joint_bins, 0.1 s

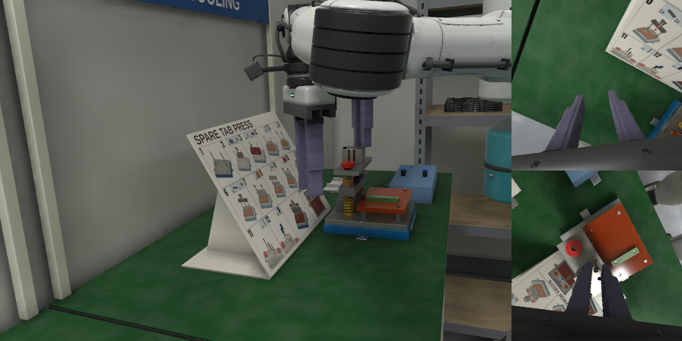R joints 95 22 -82 101 -84 98 -163, 418 -49 193, 0 1 -100, -88 47 0, 15. L joints 91 71 -80 124 97 -99 -78, 360 300 178, 0 0 -100, 75 -67 0, 39. Torso joints 336. Base. Camera -11 934 370, 59 -78 -22, -80 -60 -6

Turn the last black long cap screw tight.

128 128 128 128 128 128 129 0 128 128 128 128 128 128 128 77 128 128 128 128
